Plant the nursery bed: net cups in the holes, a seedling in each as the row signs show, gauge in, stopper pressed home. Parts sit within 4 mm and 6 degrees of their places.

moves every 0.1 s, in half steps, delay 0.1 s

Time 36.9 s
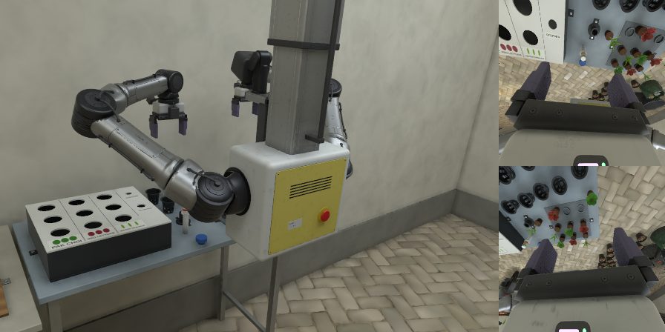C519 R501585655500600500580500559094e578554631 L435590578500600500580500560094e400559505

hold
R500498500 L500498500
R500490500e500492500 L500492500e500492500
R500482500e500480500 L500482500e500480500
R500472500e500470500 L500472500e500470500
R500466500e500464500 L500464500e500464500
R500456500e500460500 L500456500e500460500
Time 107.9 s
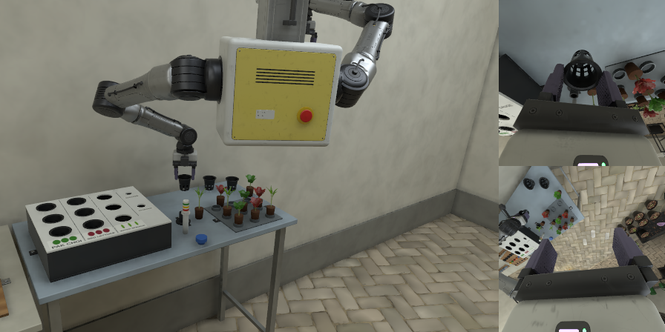C519 R553516672500600500598500520094e612485619 L441647623500600501599500511055e385562576

L409470434e442458407
L409470434
L409468434
L409470434
L409472434
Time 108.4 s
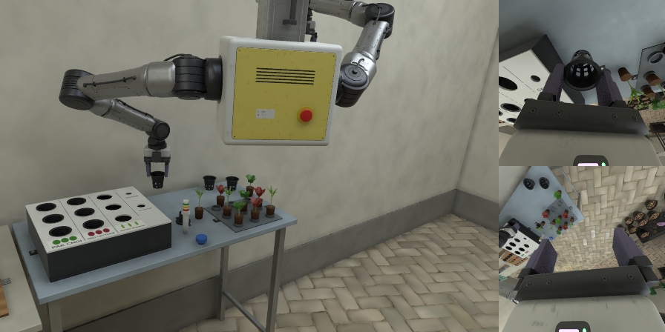C519 R553516673500600500598500520094e612485619 L417638605500600501599500511055e371552551

L409474434
L409476434502500501500
L409478434
L413484435
L419494441
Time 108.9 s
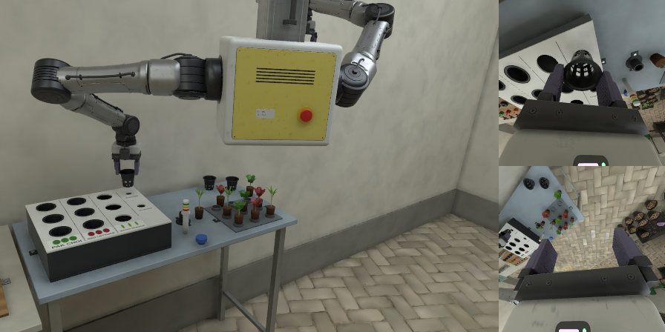C519 R553516672500600500598500520094e612485619 L393632587500600502599500511055e366542523

L434506453
L453516466
L474522482
L490520492
L498512499
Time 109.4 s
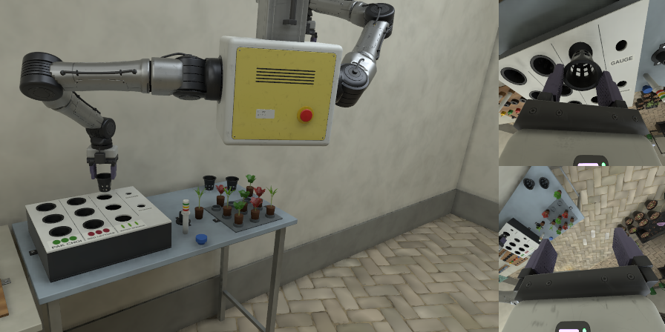C519 R553516672500600500598500520094e612485619 L378633576500600502599500511055e367538511

L500504500
hold
hold
L500520500
L500542500
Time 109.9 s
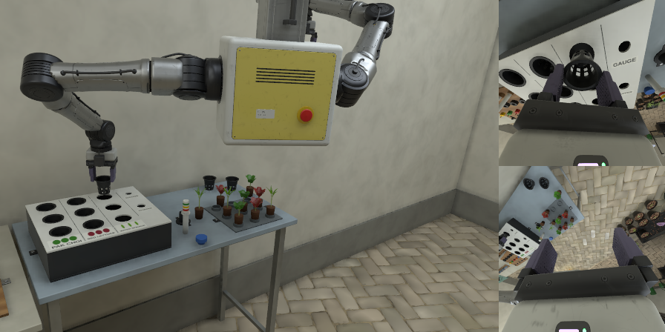C519 R553516673500600500598500520094e612485619 L378635576500600502599500511055e366539512

L500560500
L500562500500500500517
L500552500
L500538500
L500520500
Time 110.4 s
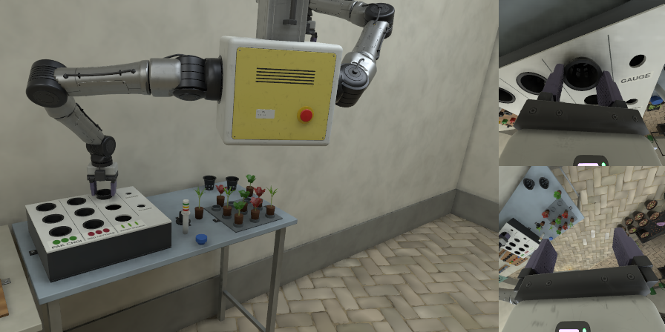C519 R553516673500600500598500520094e612485619 L378649576500600502599500511055e366544519

hold
L500500500
hold
hold
hold
L506482506
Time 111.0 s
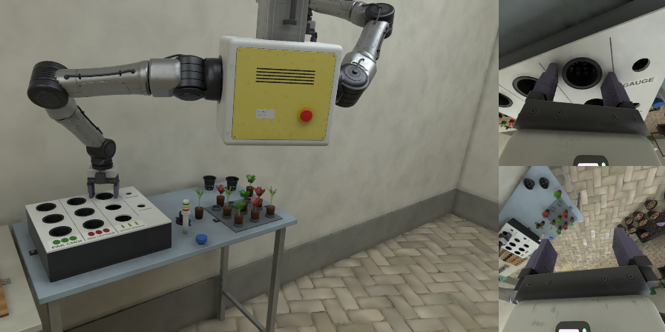C519 R553516673500600500598500520094e612485619 L378651576500600502599500511072e366545521

L517466519500500500504
L538466541
L562478565e500510553
L577490581e503518580
L578496585e508522590
